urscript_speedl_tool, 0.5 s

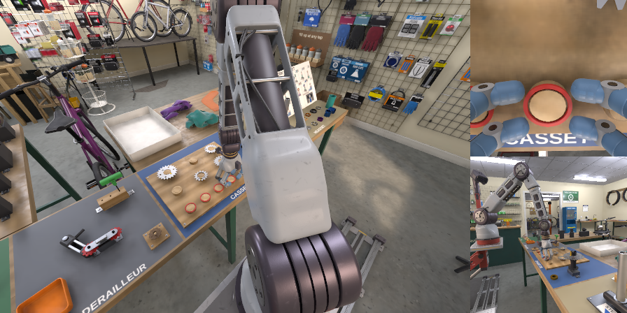R -18 622 540, 0 100 -1, 72 0 69, 36, tips 18 -26 130, 18 26 130, -18 26 131, -18 -26 131. Base. Camera 631, 0 67 74, 100 0 0

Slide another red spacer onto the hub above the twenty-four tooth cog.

speedl(in_tool([0.000, 0.000, 0.000, 0.00, 0.00, 0.00]), a=5)
rq_move(202)
set_thumb([0.000, 0.001, 0.000])
set_index([0.000, -0.007, 0.000])
set_middle([0.000, -0.007, 0.000])
set_ring([0.000, 0.007, 0.000])
set_base([0.000, 0.000, 0.000])
